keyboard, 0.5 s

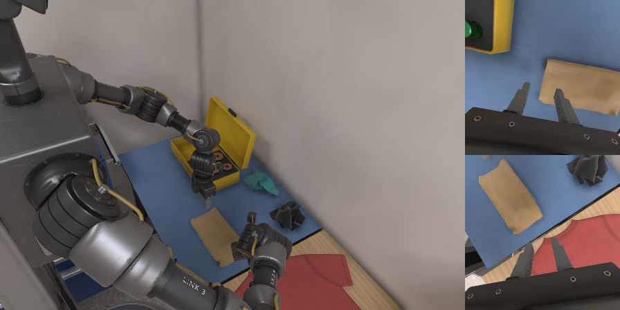R 81 929 611, 3 91 42, 98 -11 17, 33. L -81 995 886, 0 100 0, 52 0 -85, 45. Base. Camera 1072, 2 65 76, 100 -3 0

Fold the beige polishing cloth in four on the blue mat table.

L> a2 f22 s6 x3
